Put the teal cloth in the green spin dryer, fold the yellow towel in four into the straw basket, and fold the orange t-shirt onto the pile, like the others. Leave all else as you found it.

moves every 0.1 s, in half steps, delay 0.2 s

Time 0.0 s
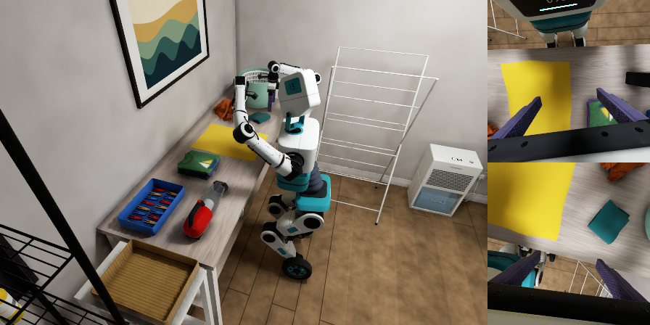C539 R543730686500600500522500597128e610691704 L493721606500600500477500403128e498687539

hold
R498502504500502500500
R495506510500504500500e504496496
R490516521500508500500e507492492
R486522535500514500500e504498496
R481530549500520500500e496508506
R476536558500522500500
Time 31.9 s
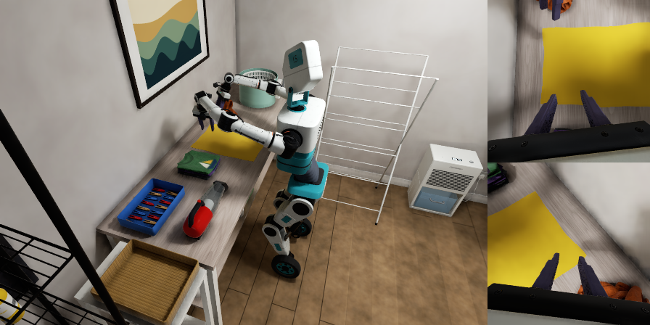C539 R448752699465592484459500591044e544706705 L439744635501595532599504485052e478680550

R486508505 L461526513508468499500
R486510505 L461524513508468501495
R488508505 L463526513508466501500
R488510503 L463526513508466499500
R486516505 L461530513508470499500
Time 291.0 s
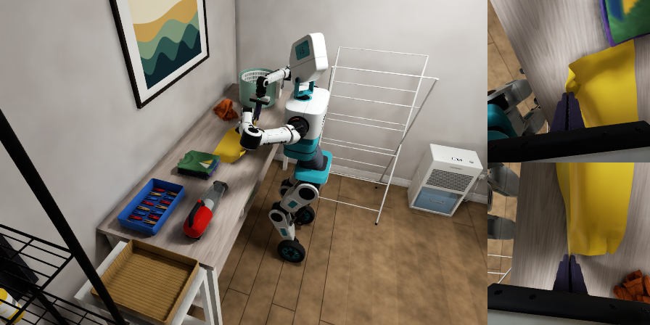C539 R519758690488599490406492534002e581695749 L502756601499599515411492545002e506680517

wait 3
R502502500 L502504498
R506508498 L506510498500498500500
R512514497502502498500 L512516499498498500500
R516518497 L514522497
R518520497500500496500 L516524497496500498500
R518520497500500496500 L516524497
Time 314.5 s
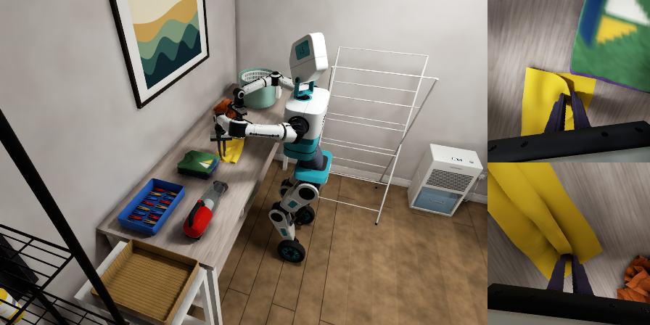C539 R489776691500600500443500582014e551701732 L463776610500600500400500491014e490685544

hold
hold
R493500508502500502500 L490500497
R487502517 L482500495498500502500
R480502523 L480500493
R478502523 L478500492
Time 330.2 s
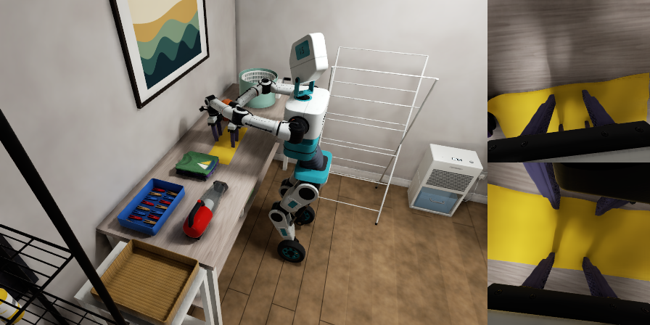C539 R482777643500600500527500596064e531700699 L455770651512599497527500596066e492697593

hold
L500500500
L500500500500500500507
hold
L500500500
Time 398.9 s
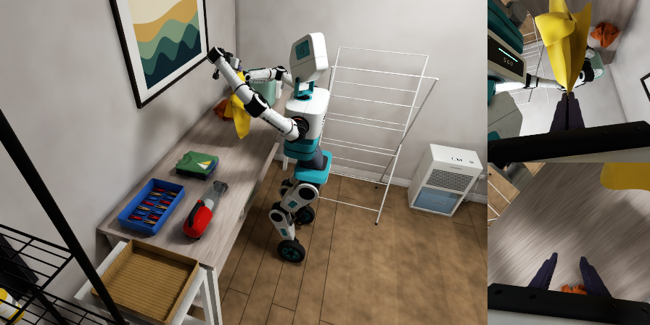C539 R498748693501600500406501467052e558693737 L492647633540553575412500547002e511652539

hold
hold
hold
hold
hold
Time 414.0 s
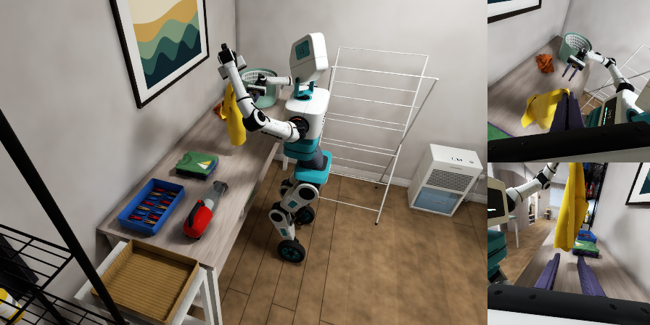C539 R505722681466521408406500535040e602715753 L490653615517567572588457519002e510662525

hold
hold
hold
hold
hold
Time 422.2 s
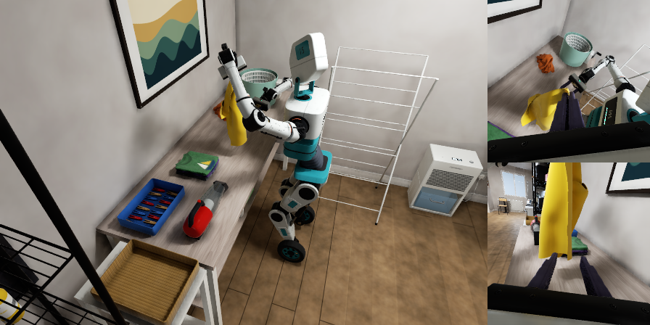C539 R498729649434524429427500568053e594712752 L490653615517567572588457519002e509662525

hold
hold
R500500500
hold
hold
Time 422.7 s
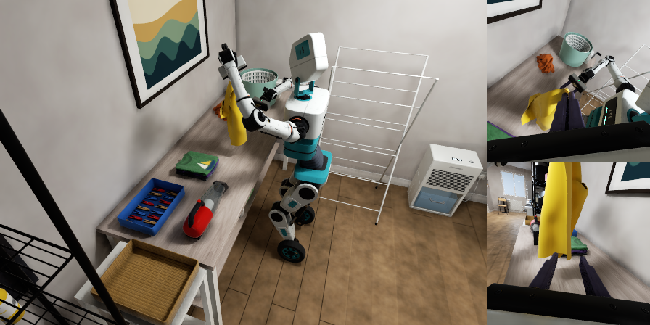C539 R498729649434524429427500568050e593712752 L490653615517567572588457519002e509662525

hold
R492504493
R485506485
R481508479
R477508478
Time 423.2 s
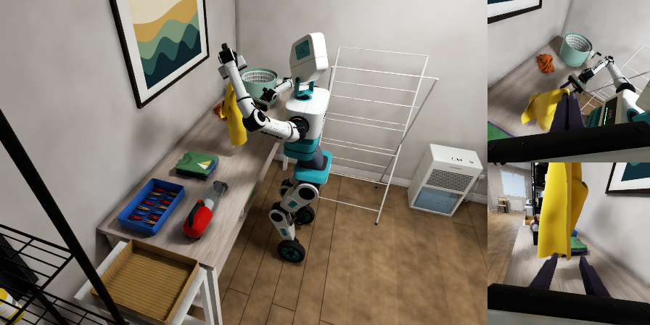C539 R497730647434524429426500568050e591713752 L491653615517567572588457519002e509662525

R476508476500502502500
R478508476500502502496
R479508481e471516488
R483506483
R491502489500500500506
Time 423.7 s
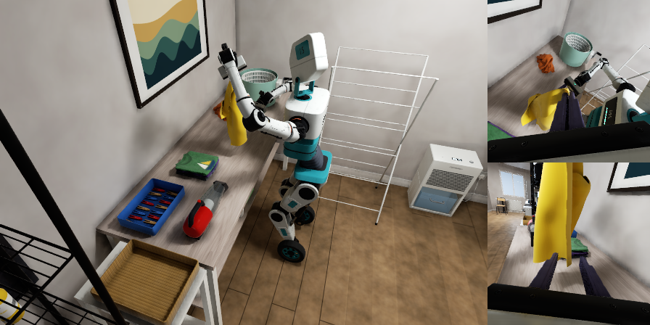C539 R491732641434524429427500568050e582720748 L490653615517567572588457519002e509662525

hold
hold
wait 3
R500502500500500500490
R498502498500500500477
hold
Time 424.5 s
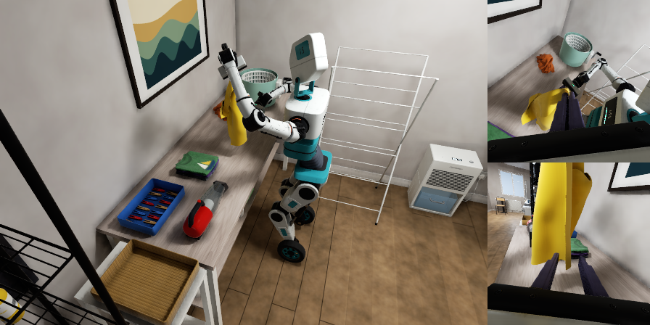C539 R489732640434524429427500568046e580721747 L491653615517567572588457519002e509662525

R498500498500500500477
hold
R498502498500500498489
R498502498
hold
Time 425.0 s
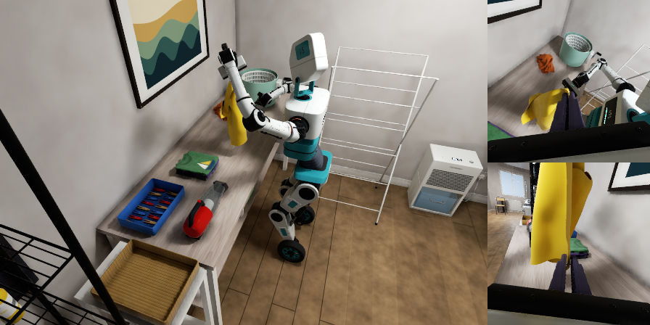C539 R489733639434524429427500568002e579721747 L490653615517567572588457519002e509662525

hold
hold
hold
hold
hold
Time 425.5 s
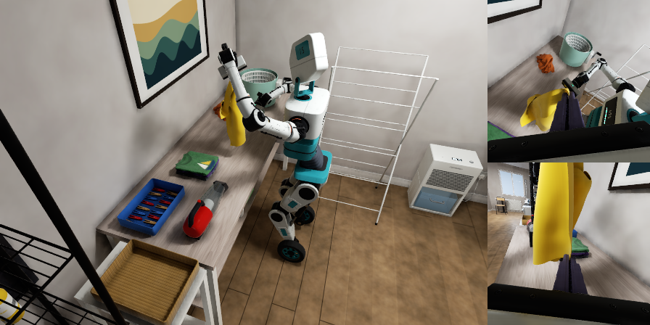C539 R489733639434524429427500568002e579721747 L490653615517567572588457519002e509662525

hold
hold
hold
hold
hold
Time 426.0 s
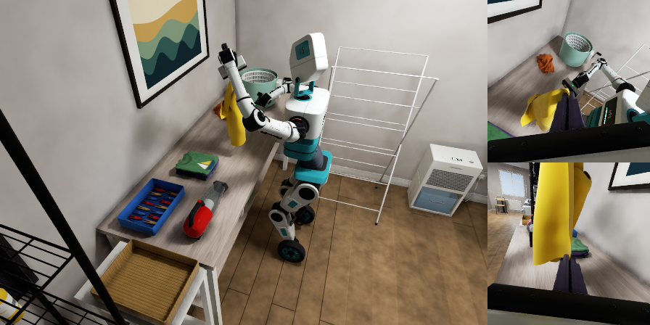C539 R489733639434524429427500568002e579721747 L490653615517567572588457519002e509662525

hold
hold
hold
hold
hold
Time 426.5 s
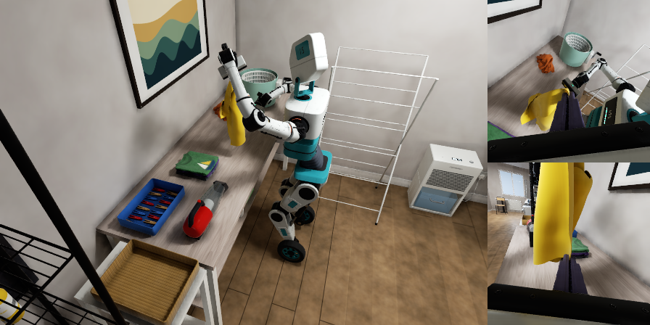C539 R489733639434524429427500568002e579721747 L490653615517567572588457519002e509662525

hold
R504494506502498498500 L502502500500500498500
R509488515502494498500 L502504500498498496500
R516482523502492496500 L502506500496494494500
R518478529504492494500 L502508500497494492500
R518474531505492492500e527434514 L502508498497494490500
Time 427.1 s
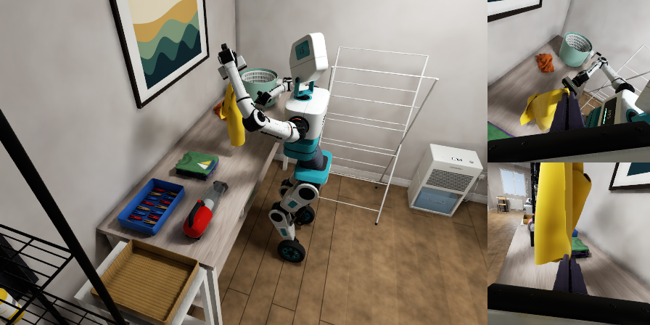C539 R490731641436526428425500566002e581713749 L491653615517567572587456521002e509662525

R520470533505492492500e533470510 L502510498495492490500
R524468536505488492500 L502510500495492490500
R529464540505486492500 L504512500495492488500
R531460544505486490500 L504514498495490486500
R533458548505486490500 L504514498493490483500
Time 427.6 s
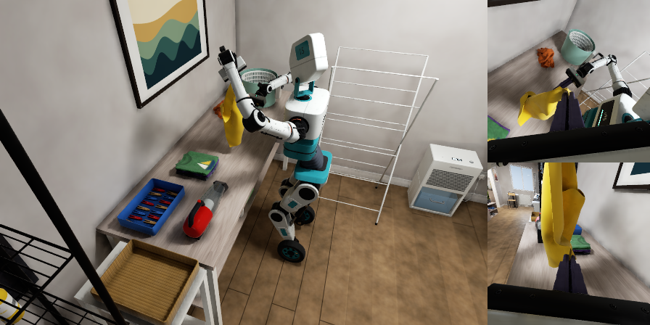C539 R496723651444533424420503560002e591705752 L491656615519569570581449529002e509663525

R535458549505484490500 L504514498493490483500
R533458550505484490500 L502514498493490485500
R532456552505484490500 L502514498493488485500
R533456550505484490500e506480498 L504514498493488483500
R533458548507486490500 L506514498493488483500
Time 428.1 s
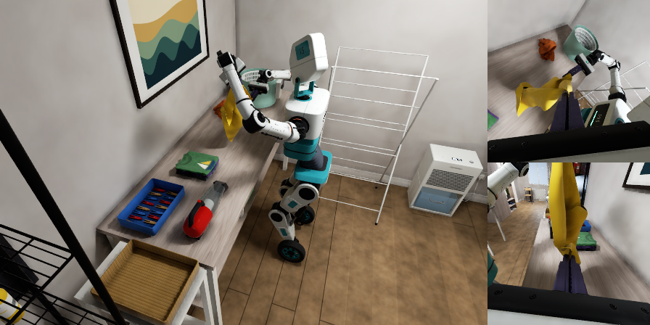C539 R505711665457541419413507549002e598703753 L492660615522570568569440540002e509664524

R531464540509488491500 L506518496493488485500
R528470530509492493500 L508520495493486485500
R525474520510494495500 L511522493491484485500
R525478512512496497500 L513522493491482485500
R524480508512496499500 L513522493491480485500
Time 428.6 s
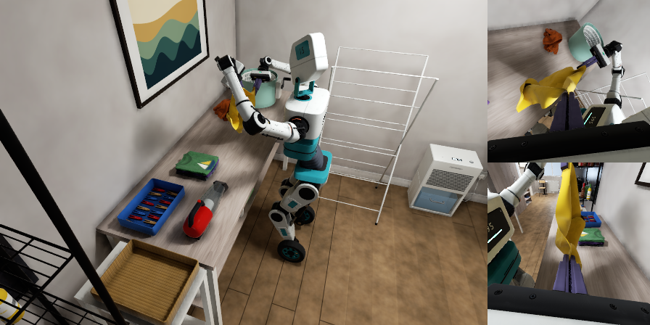C539 R513701676469549418409511541002e599698753 L494665614524571566554434552002e510665521

R524480508512496499500 L513524491489480485500
R523480510512496499500 L513524491489482485500e513500485
R523480510512498501500 L515524493491482485500
R524480508512498501500 L515522493491482485500
R526480508512496499500 L513522491491482485500
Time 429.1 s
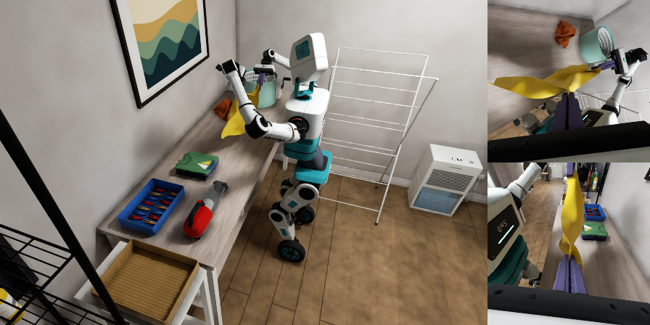C539 R520695678472559424408507539002e599695753 L498671612522574563534433566002e513666517

R523480510512496499500 L513524493491480485500
R523480510512496499500 L513524493491480485500
R526478508512496499500 L515524491489482485500
R524478508510496499500 L515524491489482485500
R524480508510496499500 L513522491491482485500
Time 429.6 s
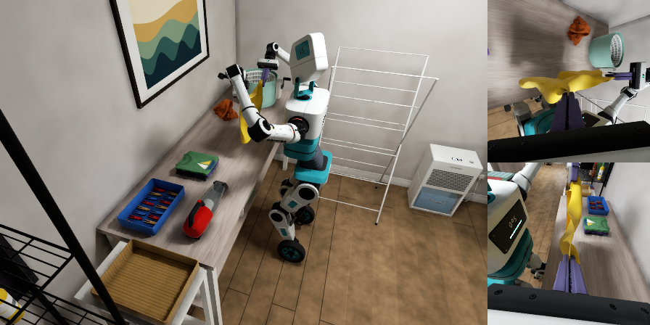C539 R527690681474567430407503537002e598690752 L502677610521576561512436576002e516668513

R524480508512498499500 L513522493491482487500
R520482507510498501500 L513520493493484489500
R514488507506498500500 L508512495495490492500
R508494505504498498500 L504506498496494494500
L500504500
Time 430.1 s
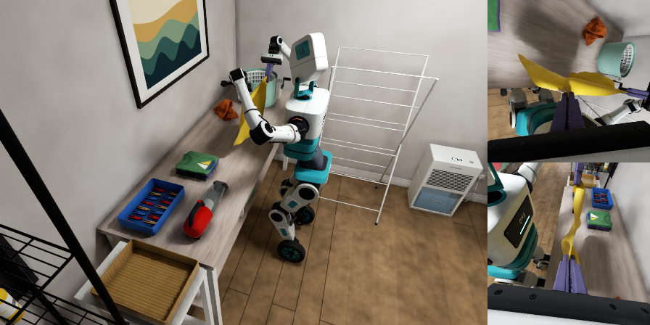C539 R533684683476574437406500535002e596687752 L505683608521578558491442581002e517670510

R500498500
hold
hold
hold
hold
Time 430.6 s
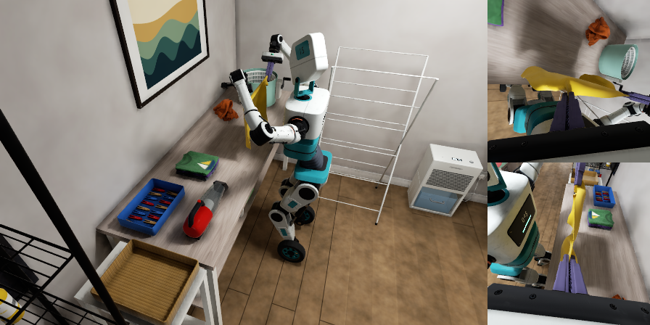C539 R533684683477575438406500535002e596686751 L505684608522579558490443581002e517670510

hold
hold
hold
hold
hold
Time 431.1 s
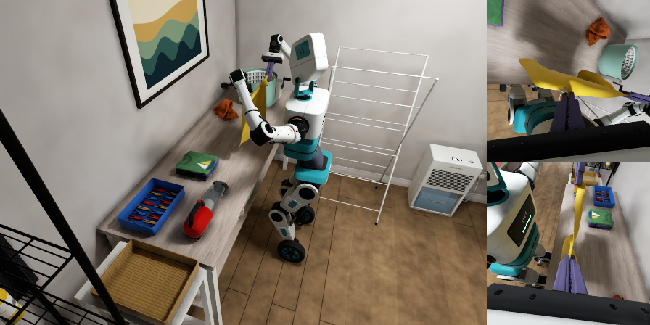C539 R533684683477575438406500535002e596686751 L505684608522579558490443581002e517670510

hold
hold
hold
hold
hold
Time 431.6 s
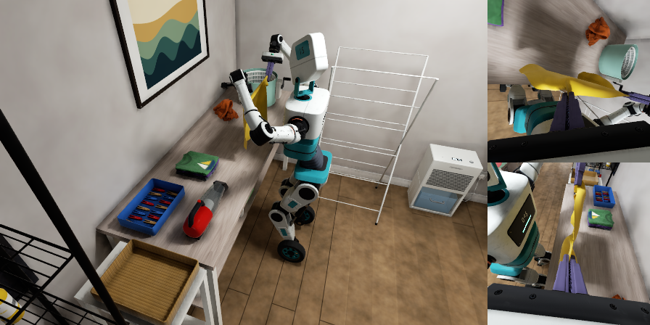C539 R533684683477575438406500535002e596686751 L505684608522579558490443581002e517670510

hold
hold
hold
hold
hold
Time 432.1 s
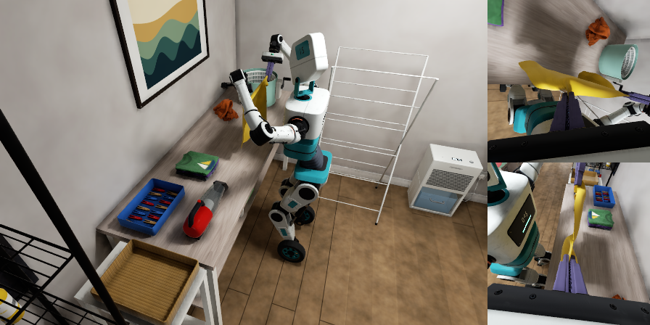C539 R533684683477575438406500535002e596686751 L505684608522579558490443581002e517670510

hold
hold
hold
hold
hold
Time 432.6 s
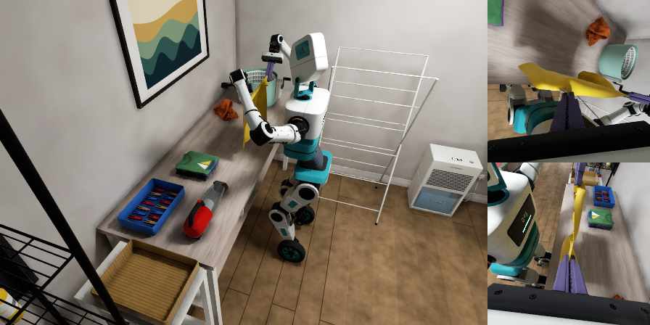C539 R533684683477575438406500535002e596686751 L505684608522579558490443581002e517670510

hold
hold
hold
hold
hold
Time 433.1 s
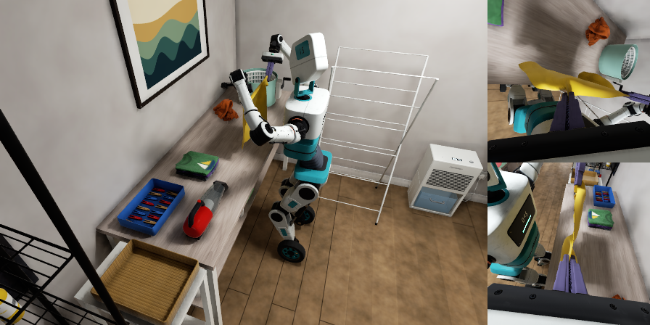C539 R533684683477575438406500535002e596686751 L505684608522579558490443581002e517670510

hold
hold
hold
hold
hold
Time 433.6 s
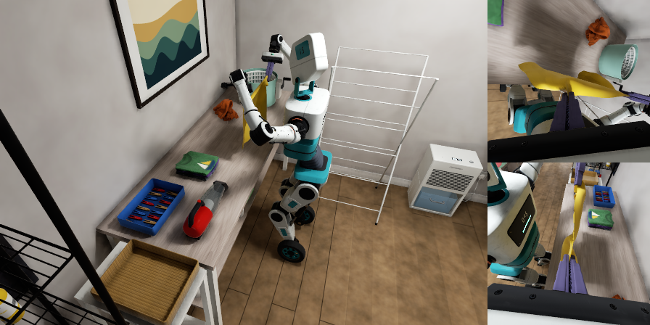C539 R533684683477575438406500535002e596686751 L505684608522579558490443581002e517670510

hold
hold
hold
hold
hold
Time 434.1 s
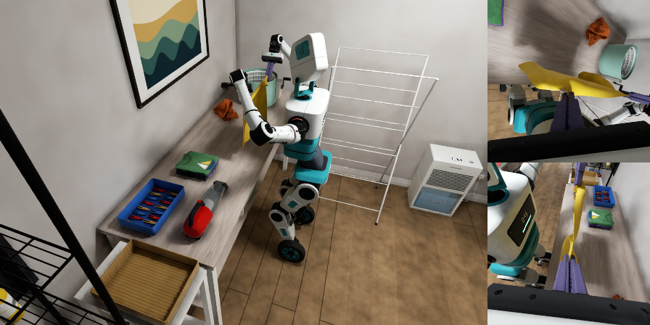C539 R533684683477575438406500535002e596686751 L505684608522579558490443581002e517670510

hold
hold
hold
hold
R502502500 L502502498
R504504500504500500500 L504504498498500502500
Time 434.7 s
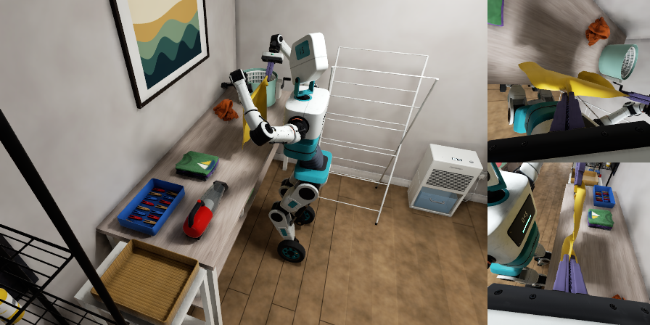C539 R533684683477575438406500535002e596686751 L505684608522579558490443581002e517670510

R506506500508500499500 L506506498
R510506501510500497500e498484496 L508506499496502502500
R512510501514500495500 L510508499496502504500
R514512499517500493500 L512512499494502504500
R514514499517500493500 L514514499494502504500
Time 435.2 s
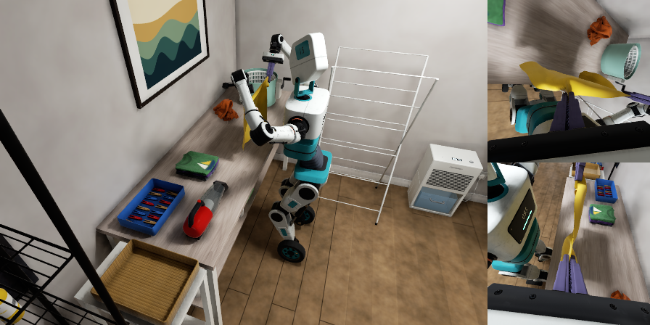C539 R535686683479580444406500535002e595683751 L507686607521580556492445583002e518670510

R514512501517498493500 L514512499496502504500
R514512501519498493500 L514512499496502504500
R514512499519500493500 L512512497494502504500
R514512499518500495500 L512512497494502504500
R514512501516500495500 L514512499496502504500
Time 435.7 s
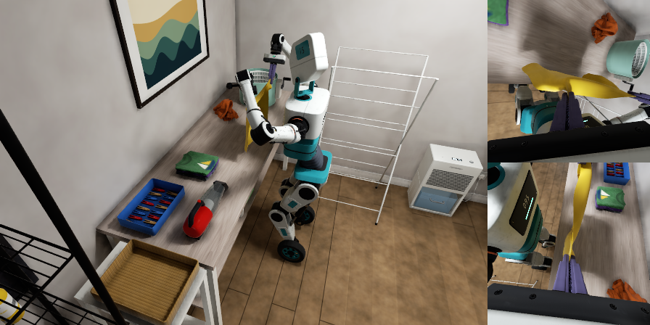C539 R539689683484589458406500535002e591679749 L511689607519584551495449586002e518669510

R514512501517500493500 L514512501496504504500e506492500
R514512501517500493500 L514512499494504502500
R514512501519500493500 L514512499494502502500
R514510501517500493500 L514512499496502504500
R512510501514500495500 L512510497496502504500
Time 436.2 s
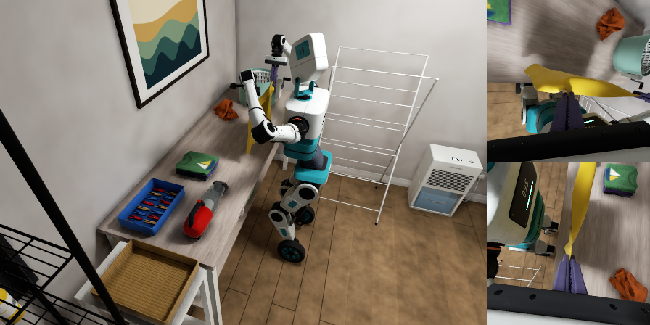C539 R543693683490596475406500535002e588675746 L515693607517587546499453588002e519668510

R510508501512500495500 L508508499496502502500
R508506501510498497500 L506506500
R504504500 L504504500498500502500
R502502500502500500500
R502500500 L502500500
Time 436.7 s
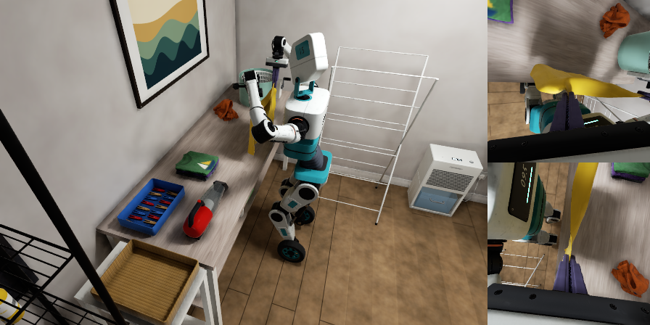C539 R545695683493598483406500534002e585672744 L517695607516588544501455590002e519667510

hold
hold
hold
hold
hold
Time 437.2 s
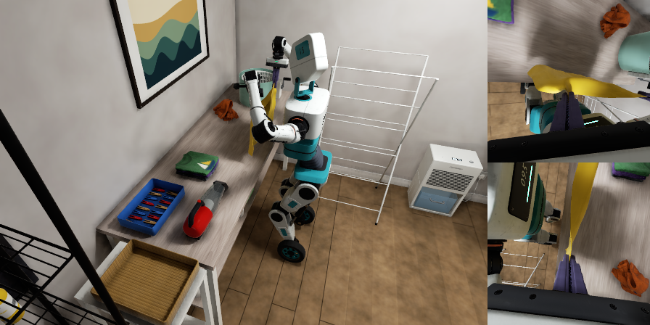C539 R545695683493598483406499535002e585672744 L517695607516589544501455590002e519667510

hold
hold
hold
hold
hold
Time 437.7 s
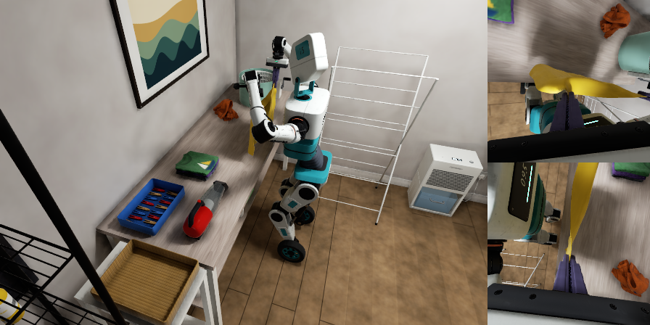C539 R545695683493598483406499535002e585672744 L517695607516589544501455590002e519667510

hold
hold
R500508500 L498506500
R498520500502500498500 L498512500
R498534500e506508504 L498520500498500500500
R498544500502500498500 L498526502
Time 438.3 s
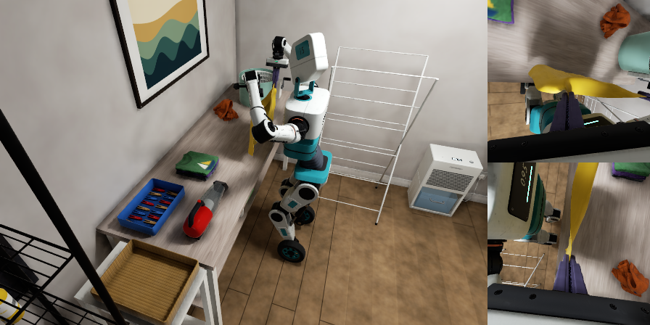C539 R545696683493598483406500535002e585673745 L517696607516589544501456590002e519668510

R498546502504500498500 L498528502496502502500
R494544502 L494528502
R484538505502500500500 L483526507
R471530510 L473522510498500502500
R463522513 L463518513496502502500
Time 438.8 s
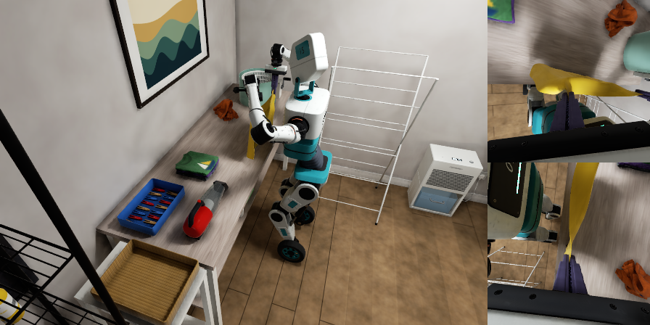C539 R544707683495599486406500535002e585677746 L516703607516590542502458591002e518670510

R459516515 L457516515498502502500
R457516517502500500500 L457516515498502502500e487492519
R457516517 L457516515498502504500e487490519
R459516515 L457518517498502504500e485492521
R459518515 L459520515498502504500
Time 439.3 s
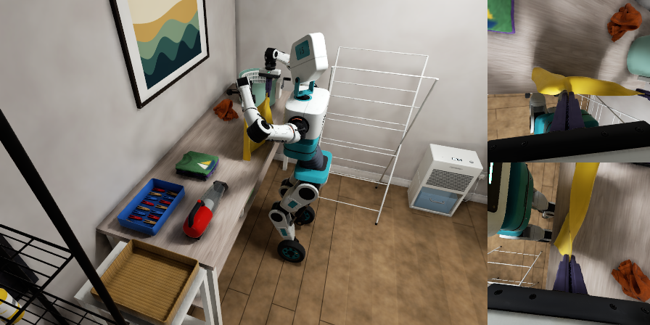C539 R534713687496599487406501535002e581680746 L505708611516591539505460591002e513668516

R459522515 L461524513498502504500
R461524513e490506497 L461526513498502504500
R463524513 L463528513496502502500
R463524513 L463528513496500502500
R463526513 L463528513496500504500
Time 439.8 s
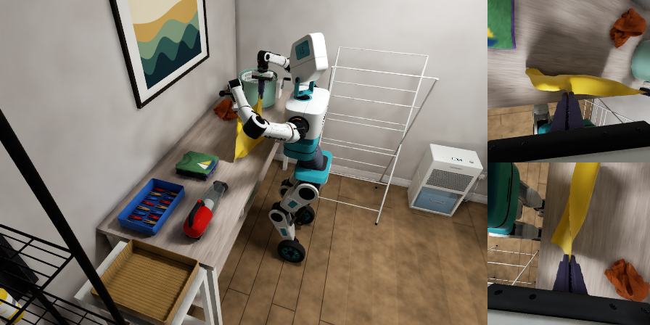C539 R522719692496599487406500535002e577682745 L493715615514592536508463592002e508668522

R463526513 L463528513496502504500
R465526514 L463528513496502504500
R463526513 L463528513496502504500
R463526513 L463530513496502504500
R463526513 L463530513e484500527
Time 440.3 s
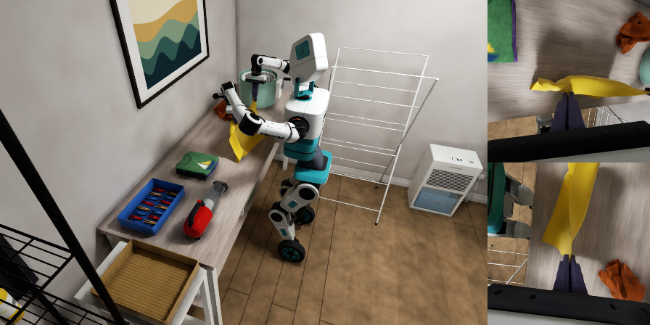C539 R513726695496599487406500535002e572686744 L484722619513594532510466594002e503668529

R463526513 L463528513498502504500e486500527
R463526513 L463528513496502504500e484502529
R463528513 L463528513496502504500
R463526513 L463528513496502504500
R463526513502500500500 L463528513496502504500
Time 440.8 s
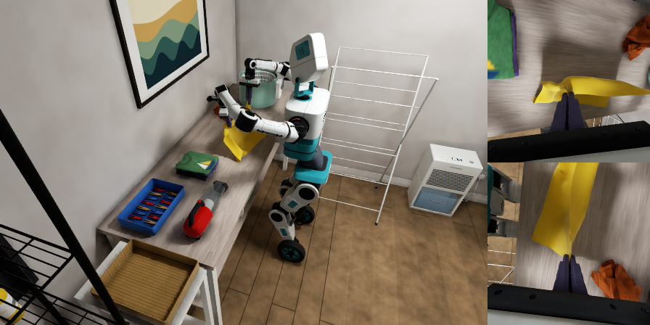C539 R502733699496599487406500535002e568689742 L474730623511595529513470595002e499669536

R463526513 L463528513496502504500
R463526513502500500500 L463530513496502504500
R463528513 L463530513496502502500
R463528513502500500500 L463528513496502502500
R463526513e479502485 L463528513496502504500
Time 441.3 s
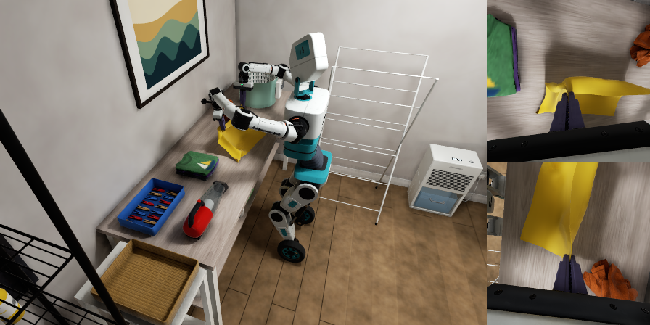C539 R492740703496599488406501535002e561692739 L464738626510596524515474595002e494672546

R465526514502500500500 L463528513496502504500
R465524514 L465528512496502504500
R471520510502500500500 L471522510
R481514507 L479516507498502502500
R492506503502500502500 L490506503
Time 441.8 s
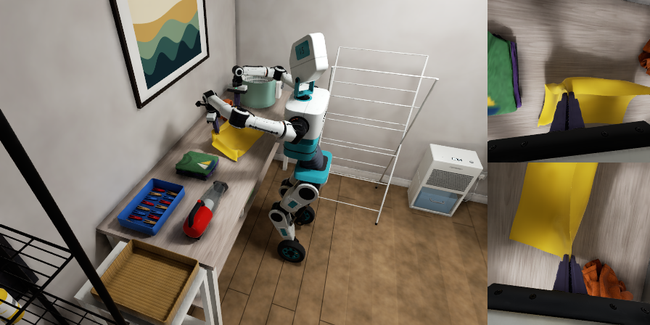C539 R483748706497599489406501535002e555693734 L454745630508598520518478596002e491676555

R498502502 L498500500500500502500
L500498500
hold
hold
hold
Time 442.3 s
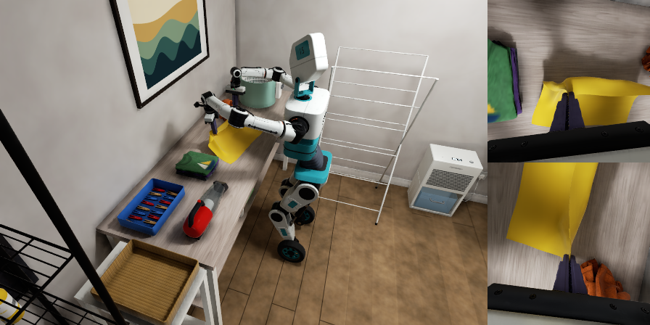C539 R481749707496599490406500535002e555694734 L452746631507598520519479596002e491677556

hold
R508500497504500500500 L508500497498502500500
R519500493506500502500 L515500493
R531500488510500505500 L523498490498504502500
R539500485514502505500 L529498488496506504500e509482483
R541500485514502505500 L531498488496506504500e509480485
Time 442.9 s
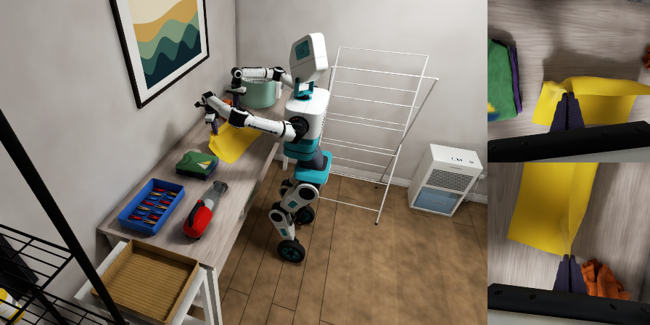C539 R484749706495600493406498535002e557693736 L454746630508598519520480596002e491676554

R541500485512502505500 L533500486496504502500
R541506483510502505500 L533506484496504500500
R539508481508502507500 L533512484496506502500
R537510481506502506500 L533518482496506502500
R539512481504504506500 L535520482496506502500
